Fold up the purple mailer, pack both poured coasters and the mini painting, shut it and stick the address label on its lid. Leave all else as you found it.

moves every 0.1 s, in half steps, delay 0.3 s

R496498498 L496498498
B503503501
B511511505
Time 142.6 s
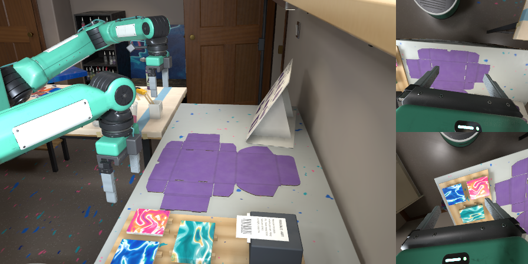C524 R458604407500600501523499597110e388561344 L465588531500600500524500597110e398547595

B521522510
B530532514
B536540518
B540544520
B541544520
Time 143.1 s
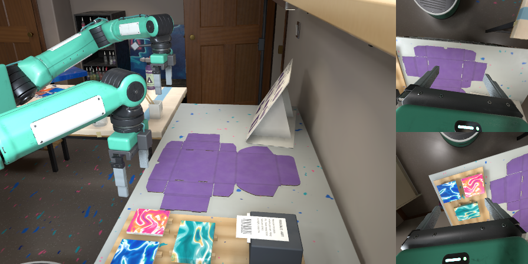C524 R468604416500600501521499598110e401561353 L472587541500600501521499598110e405547603

L494494499 B539542518
B534536516
B526528513
B516517509
hold
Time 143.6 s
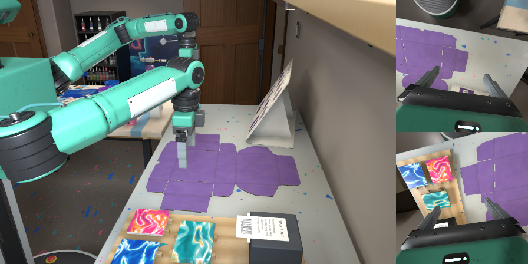C524 R496604445500600500514500599110e433561376 L493588570499600500514500599110e419547626

hold
hold
hold
hold
hold
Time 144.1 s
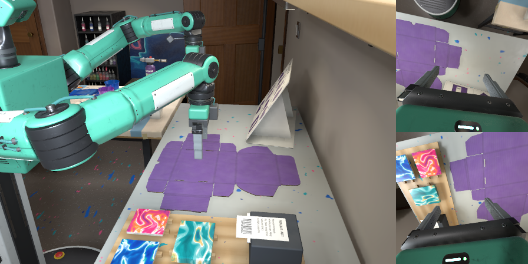C524 R500603450500600501512499599110e439561381 L494587575500600501513499599110e422547631

hold
hold
hold
hold
R508518511503500499460 L521530475498500499460
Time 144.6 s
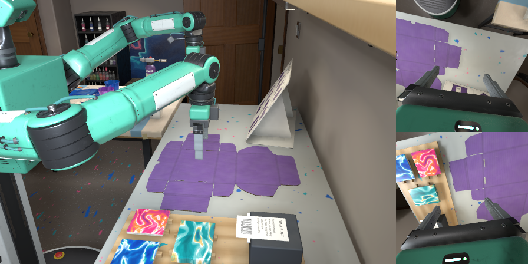C524 R501604451500600500512500599110e439561382 L495588576500600500513500599110e422547631

R517538523503500499460 L543560450497500501460
R524548527503500499462 L554576438497500501460
R524546527503500499500 L556576439497500501477e560508453
R519546528505500498500 L551574439496500500500e560508448
R519544528 L550572438
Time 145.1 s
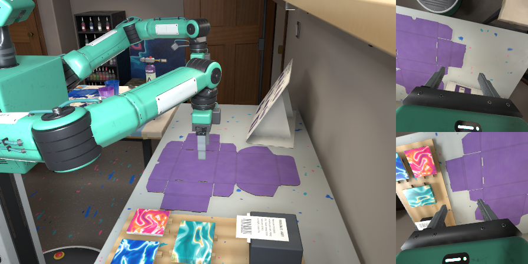C524 R503609454500600502512498599070e440563383 L501596569499600499513501599072e427548628

R520544527504500497500 L551574439496500500500
R521544528504500497500 L554574438496502500500
R521546528505500498500 L556574439496502500500
R520542527 L549568443496500498500
R510526515 L529542463e535522457
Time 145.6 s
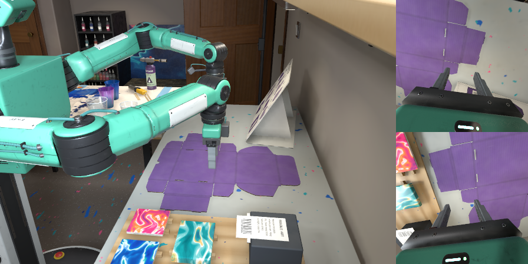C524 R510623463501600506512494599060e445571392 L517618552498600495513505599060e445554612

R502506505 L508514486e512504482
hold
hold
hold
R499500497 L501498498
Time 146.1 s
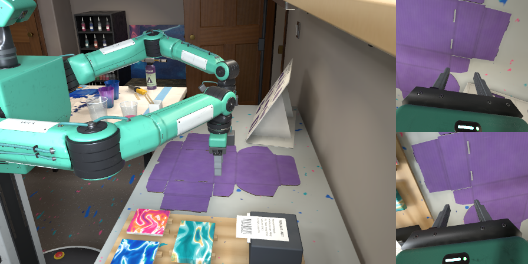C524 R514629466501600507513493599060e447575396 L524628544498600494513506599060e452558604

hold
hold
hold
hold
R496496498 L496496498
R495496497
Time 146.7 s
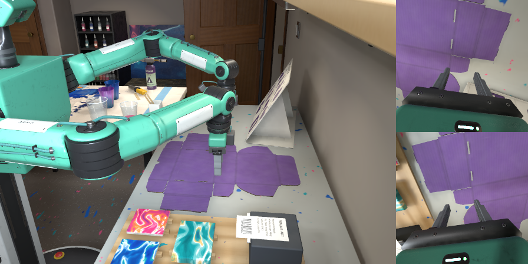C524 R514629466501600507512493599060e447575396 L525628544498600494513506599060e452557604

hold
L496496498
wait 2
R499534497 L496534498
R499570497502498501500 L496570498
R499592497 L498588499
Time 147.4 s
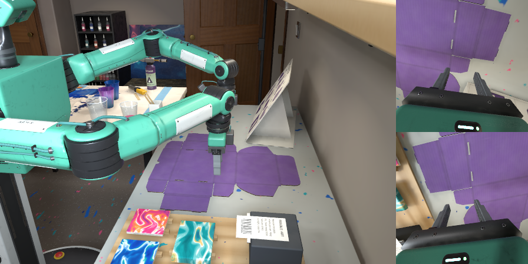C524 R513628466501600507512493599060e447575395 L524628544498600494513506599060e452557604

R502584496 L499582497e514534487
R498564499501500498500 L497562496
R498540504 L495538493
R498516512 L493516483
R499506522 L495504477
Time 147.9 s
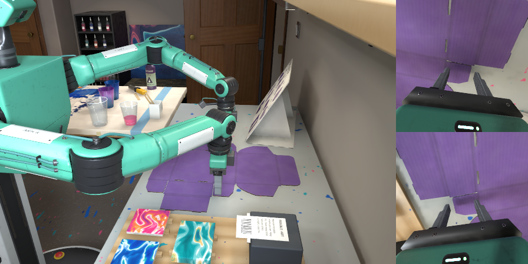C524 R514648466501600508512492599060e447585396 L525647544498600494513506599060e454566603

R500502521 L495500479
R500500512 L497498489
R499494511 L497492489
R497488510 L497486489
R496478511 L498476487
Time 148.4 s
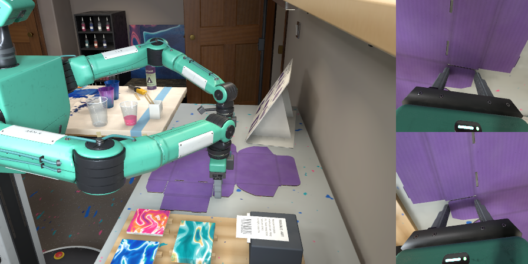C524 R514650468501600506512494599062e448586398 L524649542499600495513505599062e455566601

R497468514 L496468486
R497460519 L494460481
R498462520 L493464480
R496488500 L498488499
R492520477 L500518521e499514506
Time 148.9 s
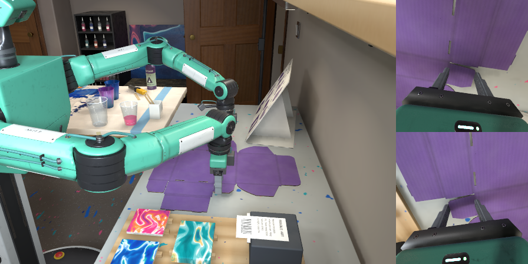C524 R514645469501600506512494599062e448583399 L524644541499600495513505599062e455564601

R494540474507500499500 L501538523493500501500e496520511
R498538487510500499500 L500536509490500501500
R499522511510500499500 L495522488490500501500
R501500523513500498500 L493500476488500500500
R500476525522500496500 L494474474478500502500
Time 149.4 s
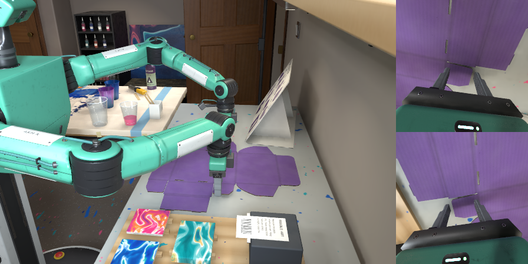C524 R514649466502599511512489599060e446586394 L524648544498600491513509599060e454567603

R500452521534500496500 L498450478469500503500
R500438530537498495500 L496436470464500503500
R499438536534498496500 L492438464466500504500
R501452539526498498500 L492452459473500504500e499500502
R504462539519500499500 L492462459483500502500e503498495
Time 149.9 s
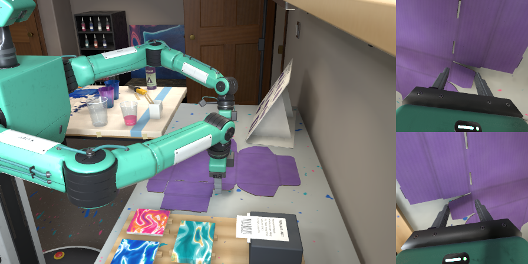C524 R514643469504596527512473595061e445588391 L524642540496597475513526596061e452569607

R504472543 L491470454490500501500e510500485
R503482545 L490482451497500501500e515496476
R504500548496500500500 L492500452504500500500
R503520545491500500500 L492520452510500499500
R503538540488500500500 L492538457511500497500
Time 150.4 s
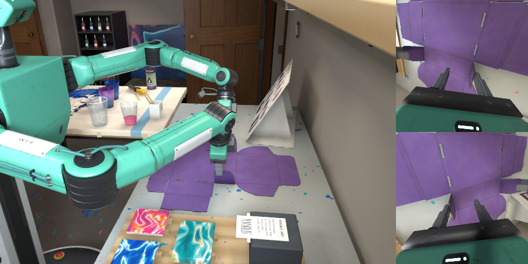C524 R516633481505590543511457590060e446588393 L522632528494591459512542590060e452568607

R502548533490500501500 L493548462510500499500
R502552526 L493552471
R499548518498500499500 L494548478e515520476
R498530508 L497530489
R497504501 L499502497501500498500
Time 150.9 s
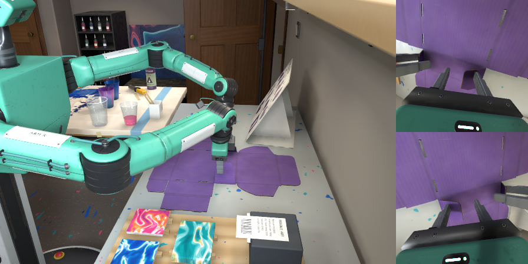C524 R517642492504593535511464593060e449590405 L521641518495594466512534593059e457570599

R496474491497500501500 L501472507503500499500
R495446479495500502500 L501444519507500499500
R492432464488500500500 L502434533513500498500
R487438452484500500500 L499438543517502498500
R481444439483500502500 L495444559517502498500e487462511
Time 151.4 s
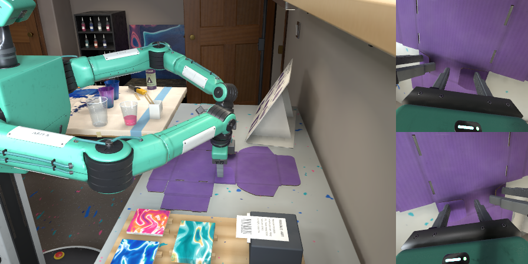C524 R517643492504594533511467594060e450590406 L521642518495595468512532594060e457569598

R474450431485500503500 L490450569515500497500e478462524
R458468427487500502500e482468445 L478466579514500499500e470474538
R447488426490500501500 L467488582512500500500e468492546
R440510426490500501500 L460510583510500499500e461500554
R438524430492500502500 L457522579510500499500
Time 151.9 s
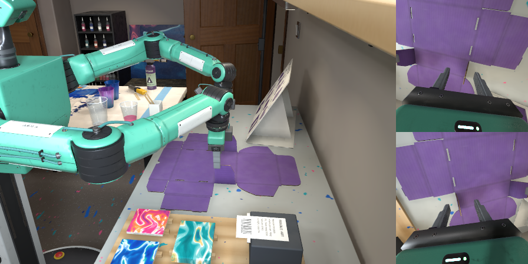C524 R511628475503598519511481597060e447577395 L519627535497598482513518597060e451558606

R438528434492500502500 L457528579509500500500
R439528433492500502500 L458528577507500499500
R436530433492500502500 L455528578507500499500
R439528437495500502500 L456526572507500499500
R461516458497500501500 L472514544e477504522
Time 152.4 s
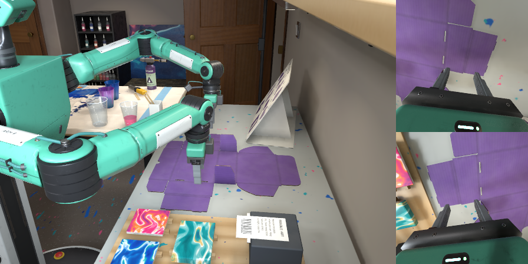C524 R497632459502599512512488599060e440577380 L510632555498599489513511599060e442559618

L490504515
L500498500502500501500
hold
hold
hold
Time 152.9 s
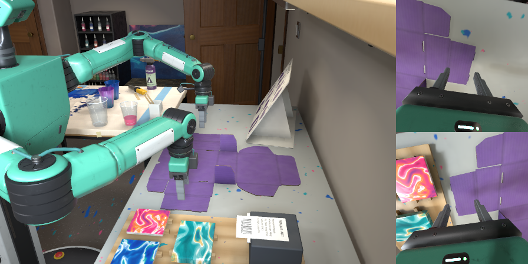C524 R488637449502600509512491599060e432579368 L504636567499600493513507599060e432562628

R497538501498500499500 L500536500
R499574502497502501500 L504574500503500499500
R500574504 L503574499
R502542505 L501544494
R500516513 L494516485
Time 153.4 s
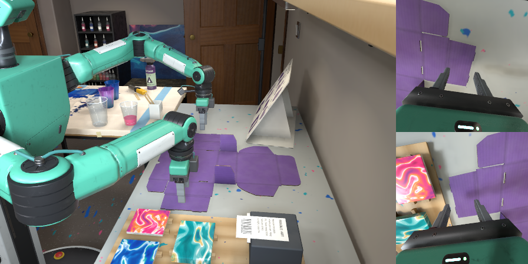C524 R488645449501600507512492599060e433583369 L504644567498600494513506599060e434564627

R498508520 L492504477e514500487
R498504520 L494502481e510496490
R500502513 L497498489
R499496511 L499494490
R499490511 L499488490
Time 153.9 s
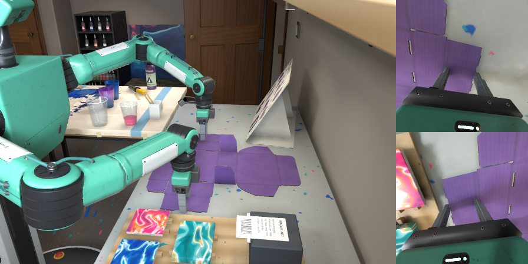C524 R488650451501600505513495599062e435585372 L504649565499600496513504599061e437565625

R499480511500498500500 L497478489502502501500
R496470511493498501500 L494468485507502499500
R499464515487500500500 L494464481514502499500
R500462521484500500500 L495464477518500496500
R500466525481500501500 L495466472520500497500
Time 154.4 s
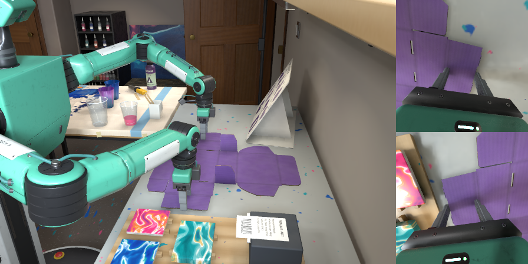C524 R489648452500600503513497599062e436584373 L505647565499600499514501599062e437565624

R502470530480498503500 L492470468520502497500
R502474538480498503500 L491474461522502498500e533468452
R502474538483500502500 L491478461517502498500e531470451
R499478515498500499500 L496478482500500500500
R492480486517500498500 L498480512483500502500
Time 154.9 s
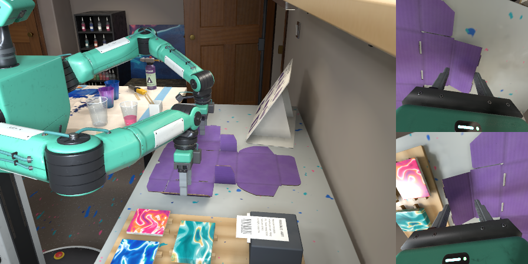C524 R489639456498599484512517598062e442576383 L504638561502598518513482597061e442558618

R473484470528500495500e464504424 L482484533473500504500
R454492472530500496500 L461490534470500504500
R435498499527498496500 L437496516473500504500
R425500525522500498500 L420500493478500502500
R426504544517500498500 L414502474485500503500e459512537
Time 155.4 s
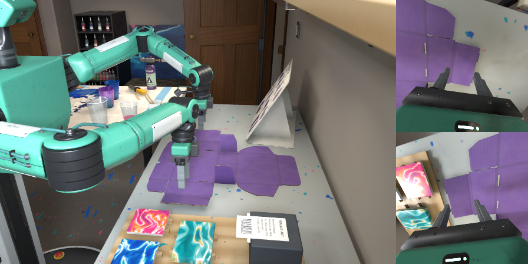C524 R486635456499600490513510599060e441573382 L501634562501599512514489598060e440555619

R432508554514500499500 L418506462487500502500e475508521
R446516566 L430514448e499504502
R460522569 L443520442497500501500e519502485
R479516548 L467514460e519496485
L486504483
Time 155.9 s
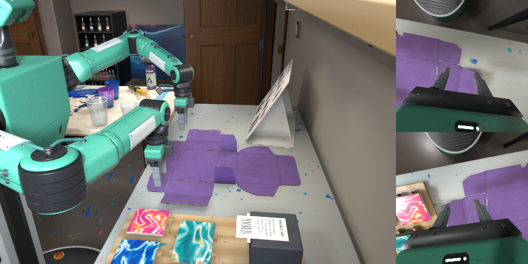C524 R467637467502600507512493599060e437578375 L480636556499600495514505599060e426561632

L496498495
hold
hold
hold
hold
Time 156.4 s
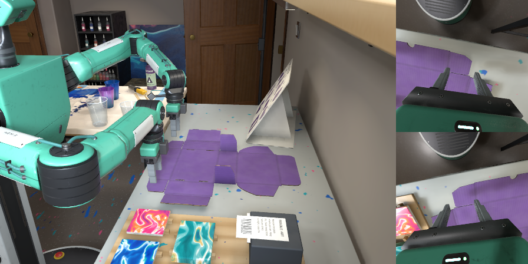C524 R465639473501600507512493599060e440579379 L476638551499600495514505599060e429560631

R498532499503500499500 L498530499
R498562499 L500560500497500501500
R498564499 L501562498
R498540504 L498540495
R498518512 L494518485
R498508520 L492504477
R498506520 L494502481
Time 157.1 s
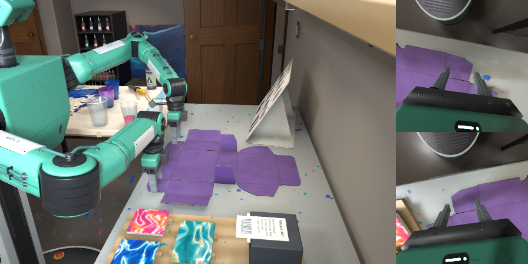C524 R465649473501600508513492599060e440585379 L476649551498600493514507599060e431565630

R500502513 L497498489e506492494
R499496511 L498492492
R499490511 L498486492
R499480511 L497476489
R498470512 L494468485
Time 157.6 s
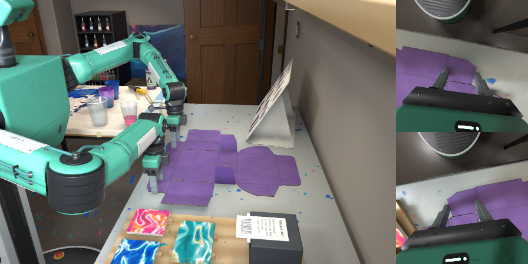C524 R465650475501600505513495599063e441585382 L476649549499600495514505599062e433563628

R498462517 L494462481
R499462518 L494464481
R496488498 L497490501
R495520477 L500520521
R494540474507500499500 L501538523493500501500
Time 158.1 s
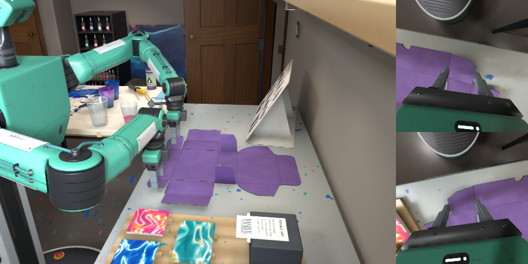C524 R465644476501600506513494599062e442582383 L476643548499600495514505599062e432561628

R495538488510500499500 L500538509491500500500
R500522509510500499500 L497522489491500500500
R502500522513500498500 L495500475488500500500e508502493
R502478526524500497500 L496474473478500504500e488500509
R502454522534500496500 L497448480468500505500
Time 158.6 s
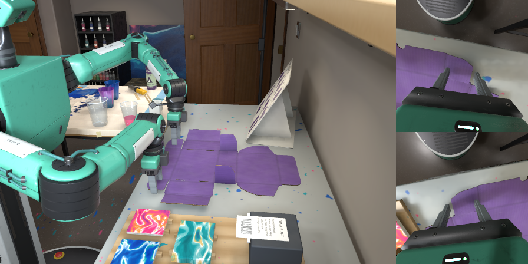C524 R465649473502599511512489599060e438587378 L476649551498600490514510599060e429566631

R501438528537498495500e478500465 L493434471466500504500
R500438534534498496500e484500475 L492438464469500503500
R504452539527500496500 L493452462474500502500
R506464540520500497500 L494462460480500503500
R504472543 L491472454
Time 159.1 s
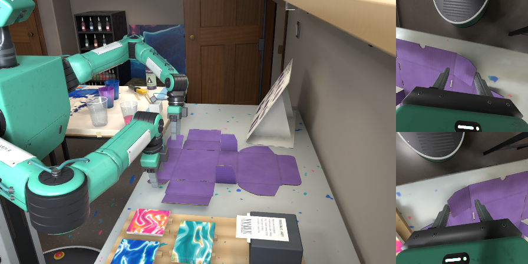C524 R465640478504594532511467594060e434587372 L475639546495595470513531594060e423566636

R503484545 L490484451
R505502546496500500500 L490502451504500500500
R504520543490500501500 L492520452510500499500e549482460
R503538540488500500500 L493536458511500497500e552488455
R502548533491500500500 L492548464510500499500e546498461
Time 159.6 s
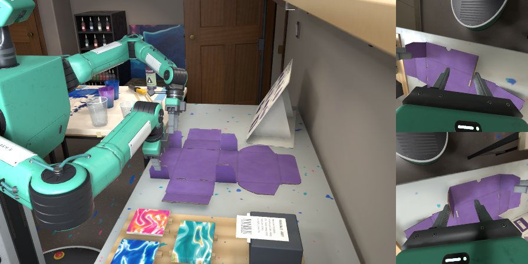C524 R467633489506590543511457590060e437588376 L474632536493591459512541590060e426566634

R502552526 L493552471e538510468
R501548519 L494548478e527510476
R498530508500500500500 L497528489e514506487
R496504498 L498502499501500498500e504504497
R497476489497500501500 L499472506503500499500e495494504
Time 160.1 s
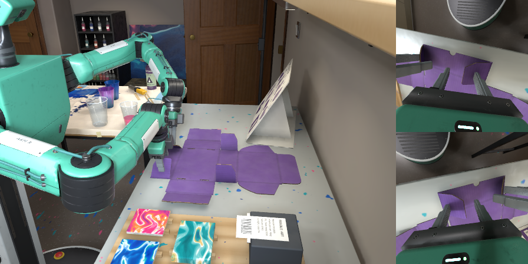C524 R468644499505593535511464593059e444591390 L472643525494594467513534593059e438564623

R495448479493500501500 L501446519507500499500e487478507
R494434465488502500500 L503434531513500498500
R489440453485502503500 L506440540515500497460
R491442450484508505500 L524442536510500499460
R494444456484516505534 L546446520503500499460
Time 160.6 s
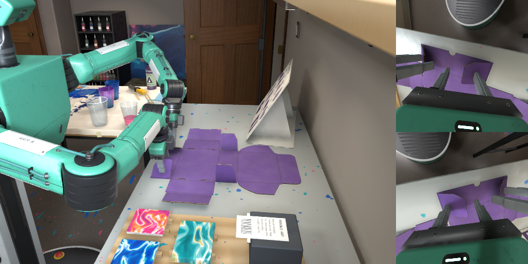C524 R468639497504595531511468594060e444585389 L473638528495595471513530595060e435560625

R496460470488526505500 L563468484487500502468
R496480482493532505500 L572494448475500505500e540516467
R498492487497536505500 L562516427470500504500e547520460
R498496492497536505500 L547526421474500502500
R497496494497536505500 L527534421479500500500
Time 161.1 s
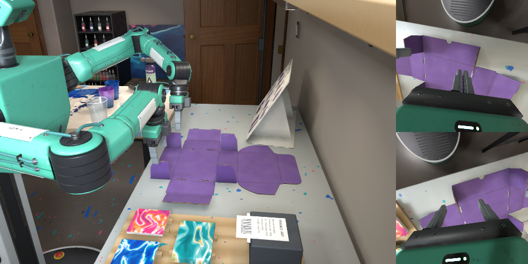C524 R467627487504598519526481595094e443575386 L484627531495595470513530594000e437559623

R497496496497536505500 L515538422484500500500
R498496495498538504500 L510540423488500500500
R498498495498538504500 L508542427488498500500
R497498496498536504500e503492504 L507542440491498500500e530526462
R496500498497536505500 L503542456493500501500e524524468
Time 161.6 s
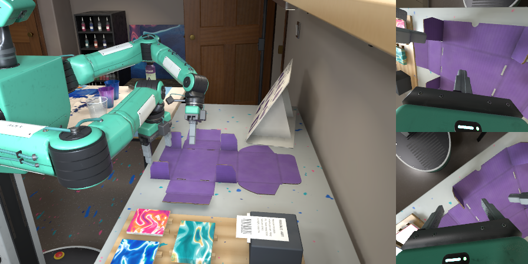C524 R467626486504599515557486581094e443573387 L493635511492588452512548587000e449567612

R498498499498536504500 L501538473496500500500
R499500497498536504500 L498538487
R499500497498536504500 L498534495
R497500496500536504500 L496532498
R497500496500538504500 L498524499
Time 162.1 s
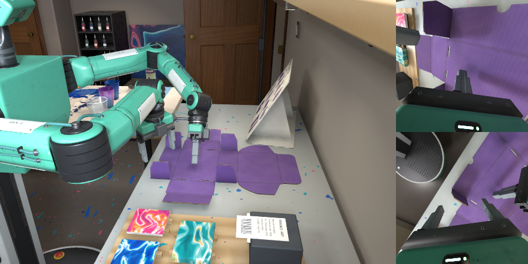C524 R467626485505599511579489560094e444572388 L495645499491584447511554584000e454572605

R501502494497538505500
R504502497497536505500 L498522499502500501500
R504500497498536504500e502492505
R501498498498536504500
R499498497500536504500
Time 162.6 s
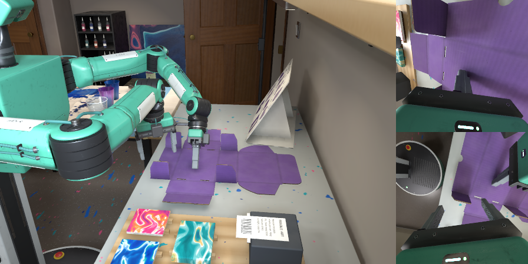C524 R466626484503600508596495527094e444571389 L495649499492584446511554583000e454575605

R499500497499536506500
R500502496498534504500
R501500498499522502500
hold
hold
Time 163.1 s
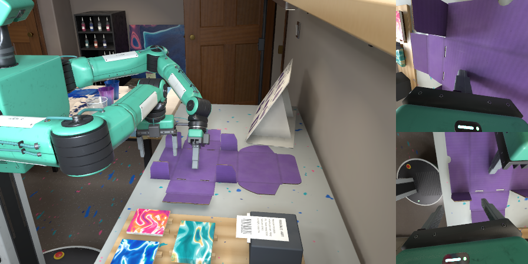C524 R467626484501600506600499497094e445570390 L495649499492584446511555583000e454575605

hold
hold
R501500498
R503502499
hold
R501500498
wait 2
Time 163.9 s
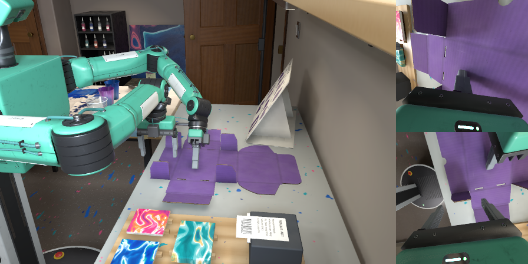C524 R467627484501600505599500487094e445570391 L495649499492584446511555583000e454575605

R502526501
R504552502
R503566504499498502500
R505558503
R514532499
R527504496
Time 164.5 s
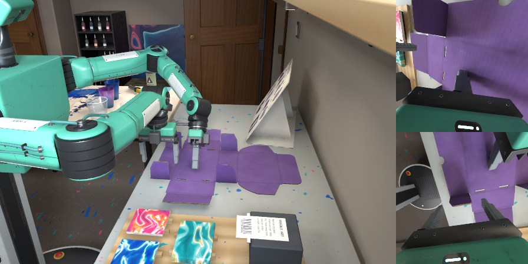C524 R468636484501600505599500488094e445575391 L495649499492584446511555583000e454575605

R530482496
R531474494
R538472493
R542474493
R547480494
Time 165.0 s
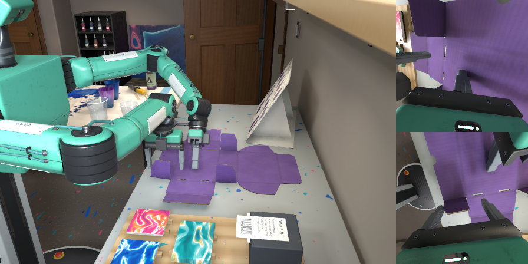C524 R473637484500600505599501489095e446576393 L495649499492584446512555583000e454575605

R550484491
R553492490
R553500490
R553508490
R550516491
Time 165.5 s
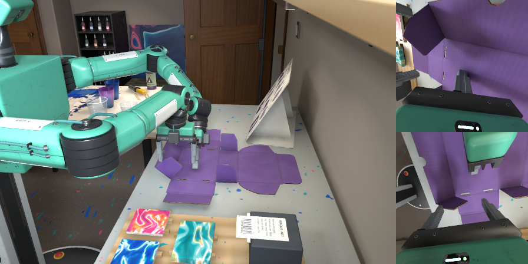C524 R482631483499600505599502489095e446574394 L496649499493584446511555583000e454575604

R545524493497500496500
R538530493 L495516502
R523526495 L486482508
L475444516e484466521
L464412519e475450530
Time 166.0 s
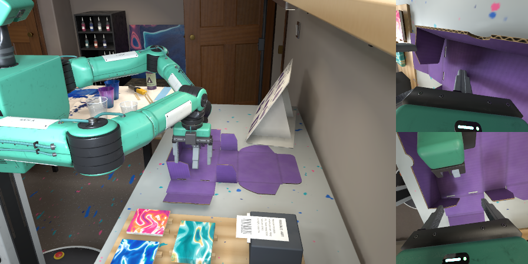C524 R496633481499600505599502488093e448575399 L496648499492584446511555583000e454575605

Re499498497 L458406518e471450532
L444422511500498500500
L432442504
L442482498
L464516494
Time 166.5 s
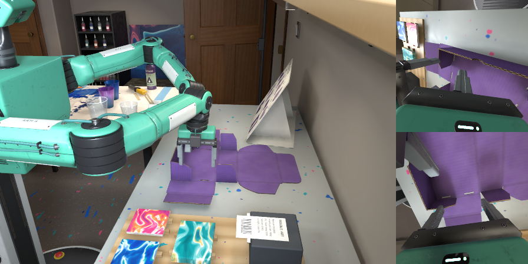C524 R497634481499600505599502488093e448575399 L488632503493584447511554583000e449566611

L483538493
L492538493
L496526495
L496526495
hold
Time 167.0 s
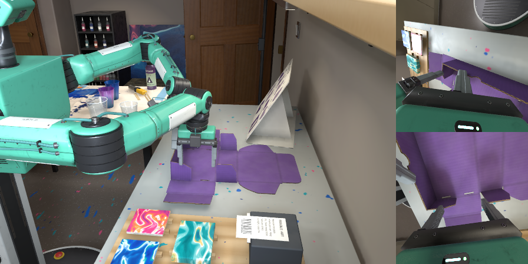C524 R497634481499600504599502488093e448575399 L478631503493584446511554583000e445564615

hold
hold
hold
R504478500499500497487
R516450500
R556450494500500496500
